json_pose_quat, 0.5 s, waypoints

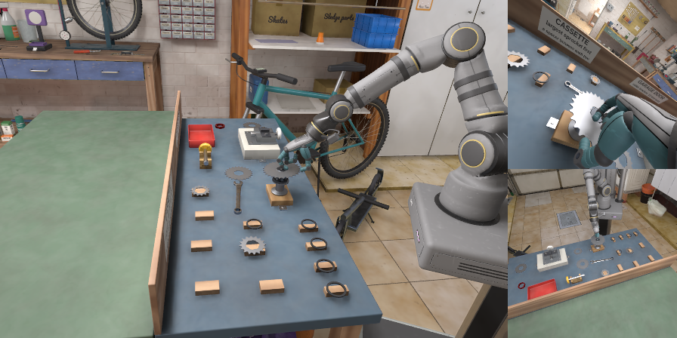R 512 -14 898, -5 13 -99, 99 11 -4, 21, tips 14 16 91, 14 60 92, 6 38 54. Base. Camera 401 853 1377, 22 -85 -48, -96 -29 6
{"arm": {"position": [0.512, -0.014, 0.898], "rotation": [0.064, -0.667, -0.742, -0.030], "gripper": 0.021, "thumb": [0.014, 0.016, 0.091], "index": [0.014, 0.060, 0.092], "middle": [0.006, 0.038, 0.054]}, "base": [0.000, 0.000, 0.000]}

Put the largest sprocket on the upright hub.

{"arm": {"rotation": [0.064, -0.667, -0.742, -0.031], "gripper": 0.032, "thumb": [0.013, 0.010, 0.090], "index": [0.012, 0.072, 0.090], "middle": [0.006, 0.037, 0.060]}}
